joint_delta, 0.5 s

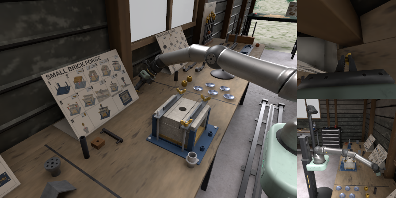R joints 21 79 3 35 43 52 -34, 835 -153 24, 51 42 -75, -2 -87 -50, 11. Torso joints 518. Base. Camera 243 661 556, 45 -73 -52, -85 -53 0

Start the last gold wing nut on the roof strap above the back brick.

R526398525693530403453489 B500500500
